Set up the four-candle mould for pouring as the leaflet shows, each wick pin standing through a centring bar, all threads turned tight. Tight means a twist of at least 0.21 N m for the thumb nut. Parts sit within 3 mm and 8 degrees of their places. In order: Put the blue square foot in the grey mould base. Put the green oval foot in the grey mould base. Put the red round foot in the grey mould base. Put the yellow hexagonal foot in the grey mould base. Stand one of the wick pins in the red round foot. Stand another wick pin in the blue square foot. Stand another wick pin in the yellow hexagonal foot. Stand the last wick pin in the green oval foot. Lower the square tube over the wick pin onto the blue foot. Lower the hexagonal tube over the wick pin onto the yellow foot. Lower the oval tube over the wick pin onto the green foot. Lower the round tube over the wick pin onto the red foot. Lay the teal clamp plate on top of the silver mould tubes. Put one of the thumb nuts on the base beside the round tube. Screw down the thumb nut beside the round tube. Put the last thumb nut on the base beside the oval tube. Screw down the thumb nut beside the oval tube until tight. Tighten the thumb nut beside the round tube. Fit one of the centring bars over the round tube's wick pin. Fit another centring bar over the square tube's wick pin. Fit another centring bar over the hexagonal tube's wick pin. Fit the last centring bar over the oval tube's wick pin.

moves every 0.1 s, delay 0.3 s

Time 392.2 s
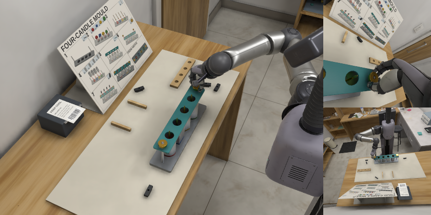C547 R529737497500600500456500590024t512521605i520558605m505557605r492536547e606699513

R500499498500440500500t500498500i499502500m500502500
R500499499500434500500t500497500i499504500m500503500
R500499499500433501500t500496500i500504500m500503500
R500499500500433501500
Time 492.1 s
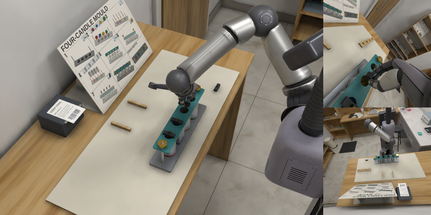C547 R517732473500600500545501589009t513528604i520548606m505549605r491536547e569656479

R501509499
R500504499e498504502
Rm500496499
hold
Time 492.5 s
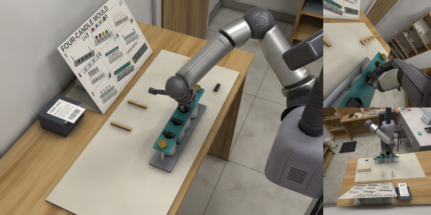C547 R517738473500600500546500589009t513528604i520548606m505549605r491536547e566658479

hold
Rt501509497i499495498m500497498
Rt500503499i500498499m500499499
Rt500499500i500501500m500501500
Rt500498500i500502500m500502500
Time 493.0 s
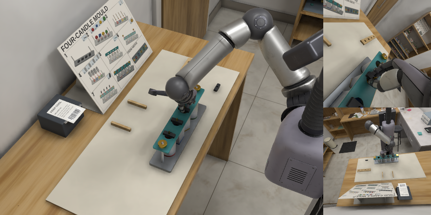C547 R517738472500600500546500589009t513528604i520548606m506549605r491536547e566659480

Rt500497500i500504500m500503500
Rt500495500i500505500m500505500
Rt500486500i501516500m500514500r500499504
Rt500476500i500522500m500517501r501498505
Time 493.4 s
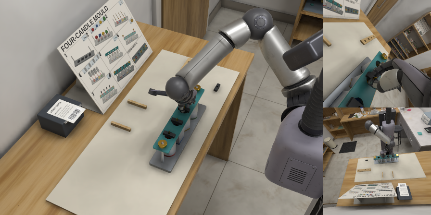C547 R517738473500600500546500589011t513527604i520549605m506551605r491536547e566659480

Rt500475499i500525499m499520500r501498506
Rt500490500i498521498m499517499r500499505
Rt500501500i499506499m499513499
Ri500496501
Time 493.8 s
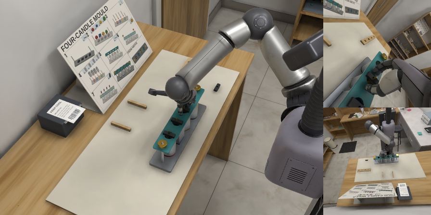C547 R517738472500600500546500589044t513509605i520567605m506565605r491534551e566659480

Rt500504500i501492501r500500501
Rt500503500
Rt500512500i500493501m500493501r500500499
Rt501521498i499489500m500487500r500500497
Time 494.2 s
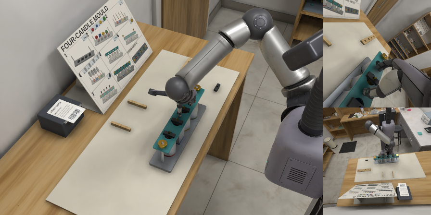C547 R517739473500600500546500589060t513505604i520576605m505579604r491534555e566659480

Rt501520498i499489500m500487500
R500500499t500508499i500494500m501491500r500500498
R500497499t499484501i501508500m501503501r500500503
R501488499i501510500
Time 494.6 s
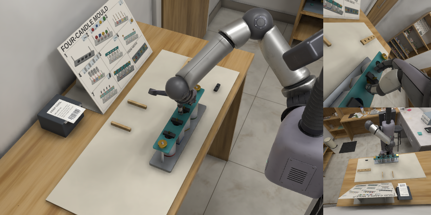C547 R517738473500600500546500589037t513519604i520567605m505571605r491534553e566659480

R502477501
R507470509i500502500m500502500
R514471519e525491512
R524480534e535495523
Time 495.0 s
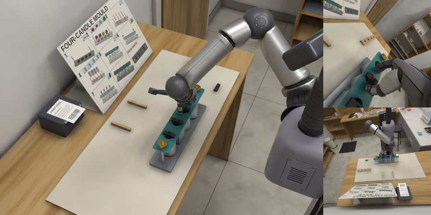C547 R517737473500600499546501589049t513510604i520572605m505571605r491533555e566659480

R532490547i500499500e542500530
R539498557e549505533
R542503560e552510533
R542513559501501499500e550516532
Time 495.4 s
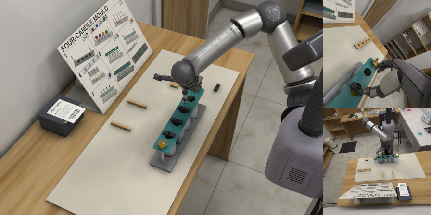C547 R524728483500600499546501589053t513507604i520573605m505572605r491534556e579655486

R540524557e545522530
R537536553e538526527
R534544550e532529524
R532547545
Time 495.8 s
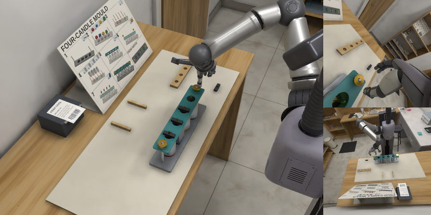C547 R538731503500600499546501589053t513507604i520572605m505572605r491534556e596660497

R528546540
R521540529
R513533517
R506520507
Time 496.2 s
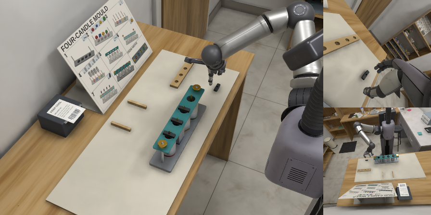C547 R549745518500600499546500589053t513507604i520572605m505572605r491534556e604667503

R502510502
R500502500
hold
hold
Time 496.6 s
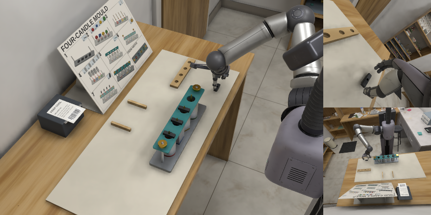C547 R553755524500600500546500589053t513507604i520572605m505572605r491534556e607673506

R499505499
R499512499e496507504
R499516499
R500515499
R500510499
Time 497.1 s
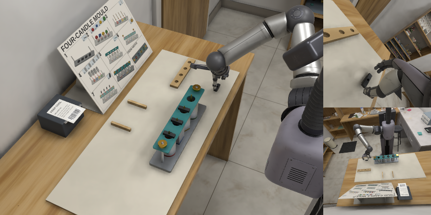C547 R553756524500600500547500589053t513507604i520572605m505572605r491534556e607673506

hold
R500501499
hold
hold
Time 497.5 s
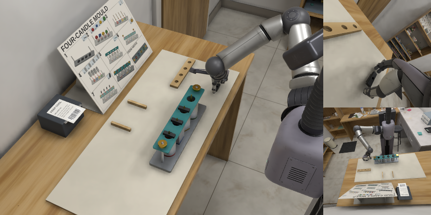C547 R553761524500600500546500589053t513507604i520572605m505572605r491534556e604676507

Rt500509500i500491500m500491500
Rt500503500i500499500m500499500
Rt500507500i499497500m500497499r500500499
Ri500495500m500495500r501500500
Ri500495500m500495500
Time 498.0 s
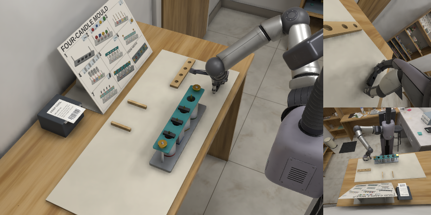C547 R553762524500600500546500589043t513511604i520567605m505567606r491534556e604676507

Rt500504500i500495500m500495500
Rt500502500i500499500m500500499
Rt500507499i500498499m500498499r499500499
Rt501511498i499496499m500496499r499500497
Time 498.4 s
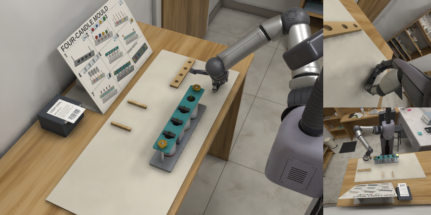C547 R553762524500600500546500589038t513514605i520564606m505564605r492534555e604676507

Rt501511498i499495499
R499493498500499500500t501511498i499494499m500494499
R498482497500497500500r500500498
R494471492500491500500r500500498
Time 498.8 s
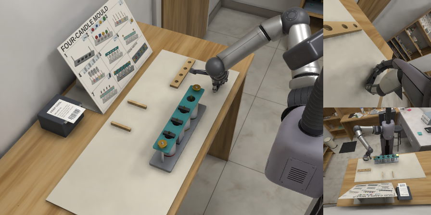C547 R553762524500600500546500589036t513516604i520564605m505564605r491534554e604676507

R489466484500482500500r500500498
R482462475500471500500t500507499i500496500m500496499r500500498e517487493
R476458467500462500500r500501498e520488492
R471453462500455500500t500508499i500495500r500501498e522490492
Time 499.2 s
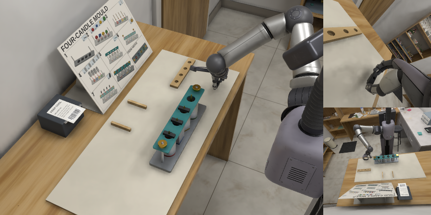C547 R552756523500600500541500591036t513516604i520564605m506564605r491534551e606674507

R469451458500451500500t500509498m500495499r500501498e523501498
R468452456500449500500t500508499e521517507
R468457456500448500500t501509499r500501499e514529513
R469467458500449500500t501511498i499495499r500501499e506532514
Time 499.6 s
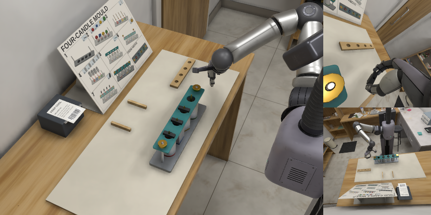C547 R544741512500600500497500600036t513515604i520564605m506564605r491535549e612669504

R470479460500451500500t501512498m499495499r500501499e499524511
R472490463499456500500
R476497469499462501500
R482504476499472501500
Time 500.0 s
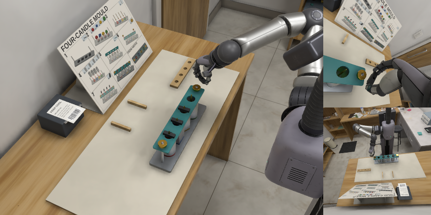C547 R533727497501600501440500580035t513515604i520563605m506564605r491536547e617676506

R489512485499482501500
R494515491500490500500
Rt500507499i499496499m501496499
R499505498500499500500
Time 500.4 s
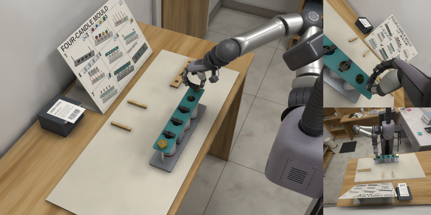C547 R525727487500600500411500546035t513516604i520563605m505564605r491536547e614678508

hold
hold
hold
R499502499500498500500
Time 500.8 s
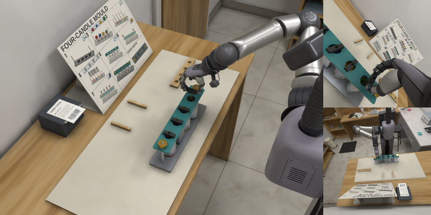C547 R524730486500600500410500543036t513515604i520563605m505564605r491536547e614679508

R499504499500495500500
R499508499
R499511499
R499514498
R500515498
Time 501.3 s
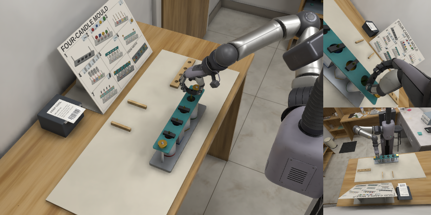C547 R524731486500600500408500540036t513515604i520563605m505564605r491536547e614680509

R500514499
R500512499
R500507499
hold
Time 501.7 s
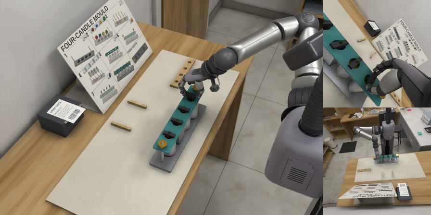C547 R524736486500600500408500539036t513515604i520563605m505564605r491536547e613680509

R500501499
hold
hold
hold
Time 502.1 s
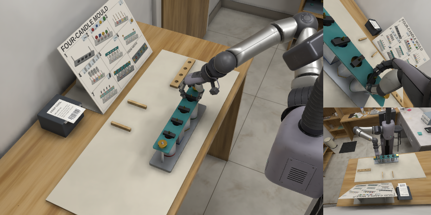C547 R524738486500600500408500539036t513515604i520563605m505564605r491536547e613681509

Rt500506499i500497500m500497499
Rt500502500i500499500m500499500
Rt500499500i500501500m500501500
Rt500498500i500502500m500502500
Rt500497500i500504500m500504500
Rt500496500i500505500m500505500
R499499499t500493500i500508500m500508500r500499504
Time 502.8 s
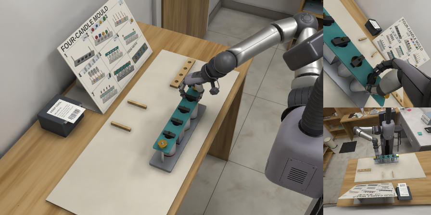C547 R524738486500600500408500539038t513514604i520564605m505564605r491536547e613681509

Ri500508500m500508500r500498505
Ri500504500r500498506
Rt500499500i499500500m500501500r500499505
Ri500498500m500498500
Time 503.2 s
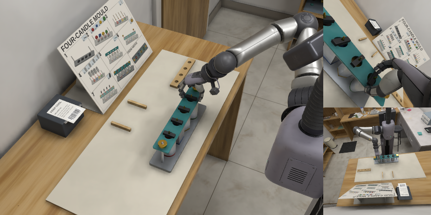C547 R524738486500600500408500539052t513508604i520572605m505572605r491535550e613681509

hold
R500497499
R500487500r500500501
R502475501
R508461508
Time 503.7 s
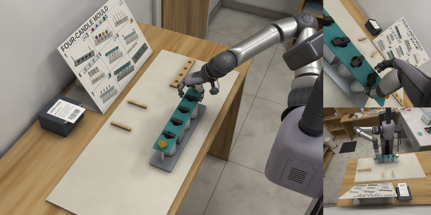C547 R524738486500600500408500539053t512507604i520572605m505573605r491534555e613681509

R517454516e526519502
R528451529e533537504
R537453538e535549504
R541456543e530544500
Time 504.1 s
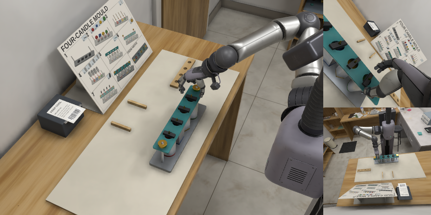C547 R525729488500600500408500539053t512507604i520572605m505572605r491534556e618682509

R541459541
R534466534
R525475525
R514486514
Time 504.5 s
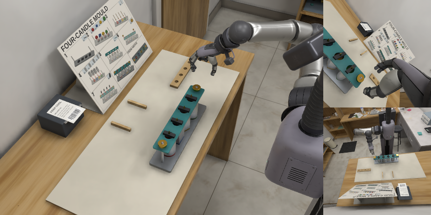C547 R537714500499600500408499539053t513507604i520572605m505572605r491534556e629697509

R506493506
hold
hold
hold
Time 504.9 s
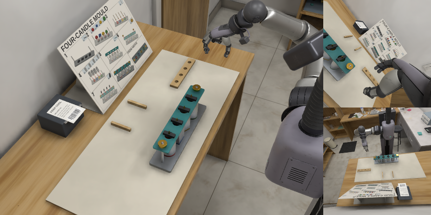C547 R546706508499600500408500539053t513507604i520572605m505572605r491534556e631701509

hold
hold
hold
hold
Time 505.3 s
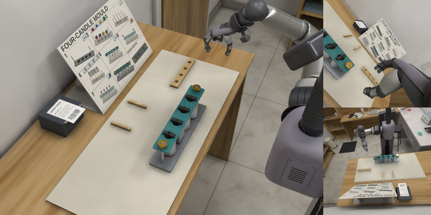C547 R546705509500600500408500539053t513507604i520572605m505572605r491534556e631700509

hold
hold
hold
hold
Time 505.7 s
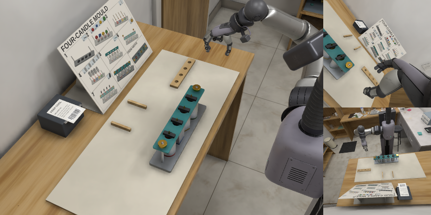C547 R546705509500600500408500539053t513507604i520572605m505572605r491534556e631700509

done
